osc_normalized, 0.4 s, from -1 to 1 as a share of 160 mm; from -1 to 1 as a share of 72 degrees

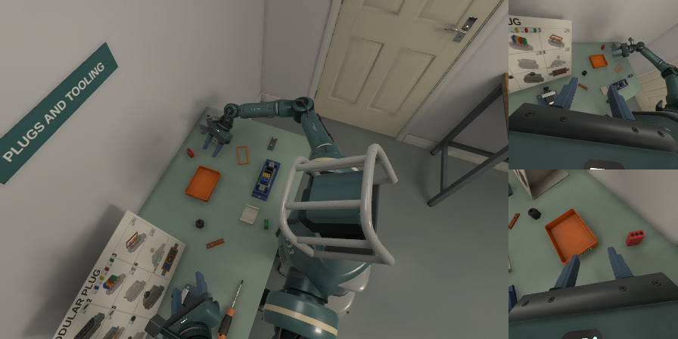R 559 -321 90, 31 67 -67, 90 -43 -2, 52. L 323 238 417, 51 -64 -58, -59 -75 31, 55. Base. Camera 162 270 1096, 15 -48 -86, -95 -32 2

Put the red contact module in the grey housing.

[0.540, -0.038, -0.014, -0.030, 0.004, -0.102, 0.06, 0.000, 0.000, 0.000, 0.000, 0.000, 0.000, 0.00, 0.000, 0.000, 0.000]
